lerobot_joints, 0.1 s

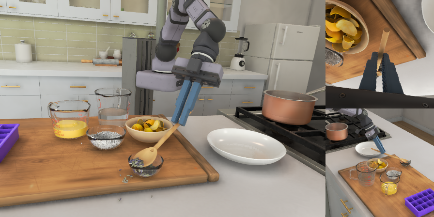R joints 48 44 72 -34 46 63, 390 -532 103, -7 -54 -84, 100 -2 -6, 10. Torso joints 847. Camera 629 -1089 303, -44 85 -27, 88 48 6
{"j1.pos": 48.0, "j2.pos": 44.3, "j3.pos": 72.1, "j4.pos": -34.2, "j5.pos": 46.3, "j6.pos": 62.7, "grip.pos": 8, "t1.pos": 847.0}

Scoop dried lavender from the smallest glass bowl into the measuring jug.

{"j1.pos": 45.5, "j2.pos": 41.0, "j3.pos": 85.4, "j4.pos": -52.5, "j5.pos": 36.1, "j6.pos": 85.5, "grip.pos": 0, "t1.pos": 847.0}
